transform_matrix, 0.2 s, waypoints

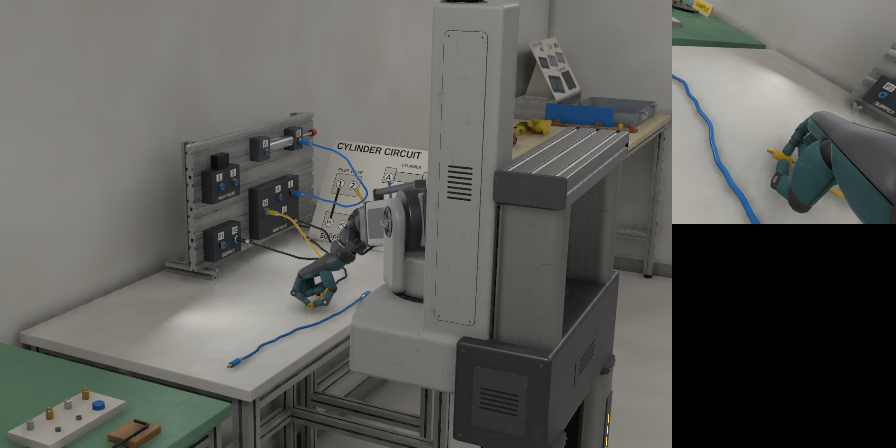R 470 -300 7, -8 29 -95, 96 27 0, 0, tips 18 37 104, 19 56 103, 7 31 73, -8 28 67, -16 31 58. Base. Camera -570 1583 809, 44 -86 -27, -89 -46 0
matrix: -0.259 0.962 -0.083 0.470 0.916 0.271 0.295 -0.300 0.306 0.000 -0.952 0.007; gripper: 0.000; thumb: 0.018 0.037 0.104; index: 0.019 0.056 0.103; middle: 0.007 0.031 0.073; ring: -0.008 0.028 0.067; little: -0.016 0.031 0.058
base: 0.000 0.000 0.000

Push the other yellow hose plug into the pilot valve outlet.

matrix: -0.258 0.963 -0.084 0.469 0.912 0.271 0.309 -0.300 0.320 0.003 -0.947 0.012; thumb: 0.018 0.043 0.100; index: 0.020 0.048 0.098; middle: 0.007 0.032 0.071; ring: -0.008 0.028 0.063; little: -0.017 0.031 0.056
